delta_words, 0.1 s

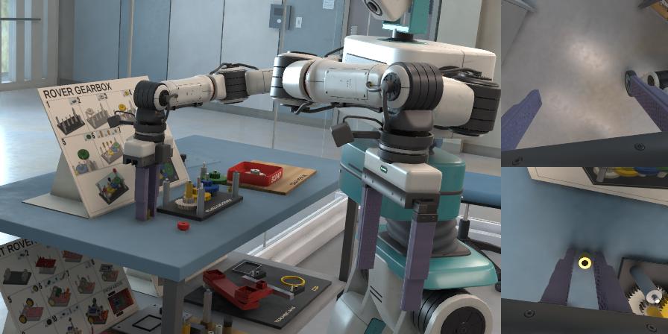R -192 486 1529, 0 100 0, 41 0 91, 28. L 211 357 911, 0 100 0, -26 0 96, 128. Base. Camera 1351, 2 23 97, 100 -8 0

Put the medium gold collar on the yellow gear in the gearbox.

R right 0 close 28 B500500500
